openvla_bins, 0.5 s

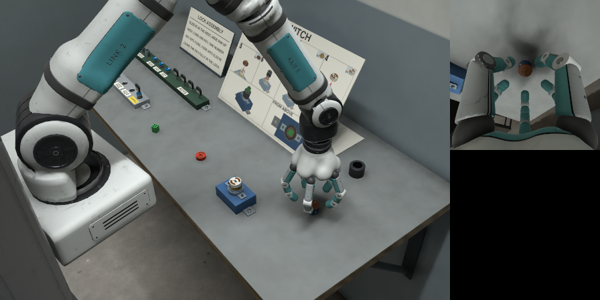R 201 103 1148, 6 76 65, 29 61 -74, 66, tips 0 -41 147, 39 -13 147, 24 33 146, -24 33 147, -39 -13 147. Base. Camera 891, -6 -76 -65

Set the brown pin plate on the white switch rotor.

130 142 141 128 128 128 66 128 139 128 117 132 128 122 120 128 135 119 128 139 131 128 128 128 128
